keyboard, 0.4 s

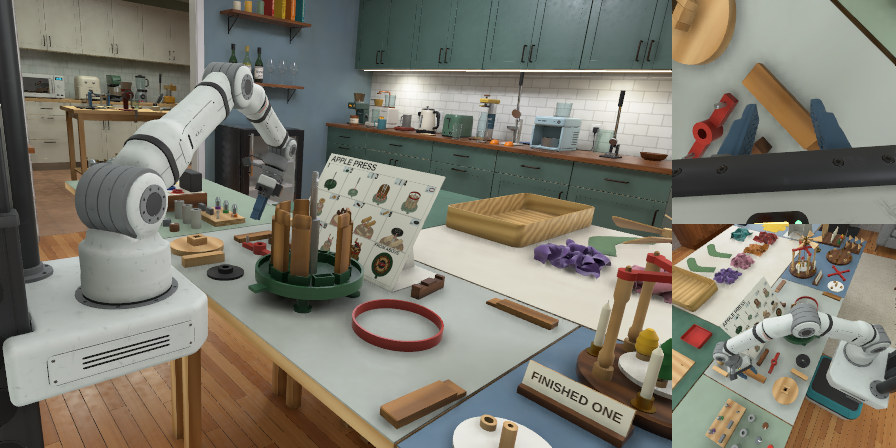R -218 360 1349, -30 92 -26, 0 27 96, 52. Base. Camera 428, 2 26 96, 100 -7 0

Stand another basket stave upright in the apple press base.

> d18 r3 w1 i4 q26 j20
